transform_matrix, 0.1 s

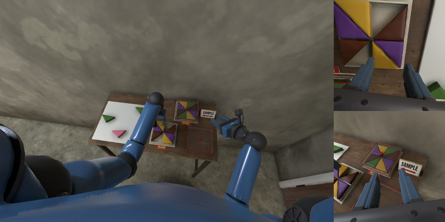R 491 -198 194, 69 44 -58, 54 -84 0, 38. L 503 115 69, 0 0 -100, 14 99 0, 56. Base. Camera 99 9 855, 53 7 -85, 13 -99 0
right matrix: 0.488 0.537 0.688 0.491 0.307 -0.843 0.441 -0.198 0.817 -0.004 -0.577 0.194; gripper: 0.038
left matrix: -0.990 0.143 -0.005 0.503 0.143 0.990 -0.001 0.115 0.005 -0.002 -1.000 0.069; gripper: 0.056
base: 0.000 0.000 0.000

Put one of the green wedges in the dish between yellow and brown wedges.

left matrix: -0.897 0.442 -0.001 0.522 0.442 0.897 0.001 0.144 0.002 0.000 -1.000 0.072
